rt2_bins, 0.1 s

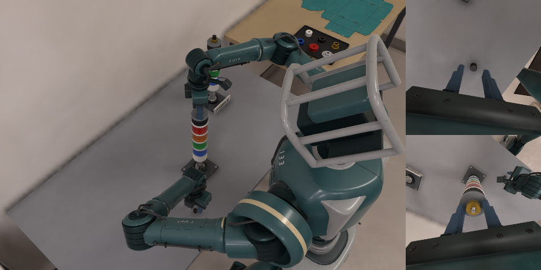R 469 -39 362, 0 0 -100, -70 71 0, 37. L 361 117 38, 0 0 -100, -98 -17 0, 38. Base. Camera -38 552 1239, 39 -47 -79, -77 -64 0

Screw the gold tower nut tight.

0 128 128 128 128 128 128 215 128 128 128 128 128 128 168 128 128 128
